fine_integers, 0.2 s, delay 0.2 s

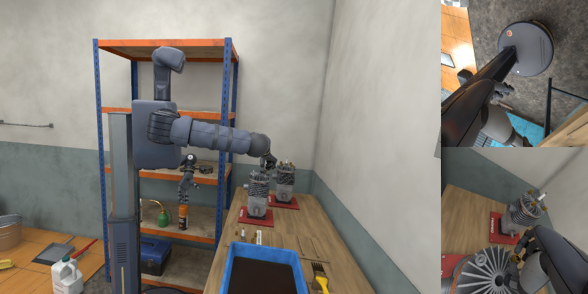R 602 114 254, 0 -1 -100, 77 64 -1, 9, tips 18 30 106, 18 64 108, 7 43 69, -10 40 60, -21 40 54. L 199 149 119, 26 -88 -40, 57 -20 80, 96, tips 15 12 123, 21 -106 124, 4 -106 125, -13 -107 122, -28 -104 102. Base. Camera 116 -969 602, 20 96 -18, 98 -19 5
60210,11431,25407,13350,28368,-157,867,1823,3008,10615,1769,6403,10782,651,4347,6906,-975,3983,6025,-2136,3978,5403,19855,14950,11946,18328,7738,-1448,9600,1506,1202,12307,2109,-10570,12422,400,-10624,12529,-1253,-10686,12156,-2813,-10440,10220,0,0,0

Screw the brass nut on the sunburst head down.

60319,11509,25336,4165,31135,-83,728,1722,3107,10615,1747,6401,10800,651,4347,7406,-992,4015,6580,-2138,3943,5928,19860,14963,11924,18328,7739,-1451,9600,1506,1202,12308,2109,-10570,12422,400,-10624,12529,-1253,-10686,12156,-2813,-10440,10220,0,0,0
